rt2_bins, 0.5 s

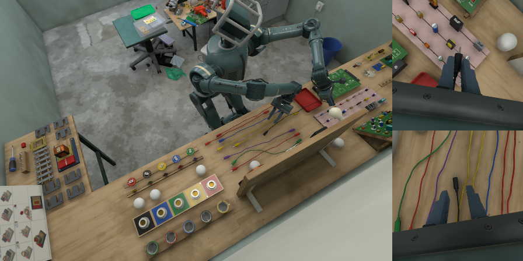R 434 -46 97, 2 -65 -76, -100 -3 1, 30. L 620 244 136, 61 17 -77, 26 -96 0, 13. Base. Camera 613 -752 1145, -38 29 -88, 71 70 -8

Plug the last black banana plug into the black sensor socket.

0 133 139 127 126 128 128 185 128 128 128 128 128 128 254 128 128 128
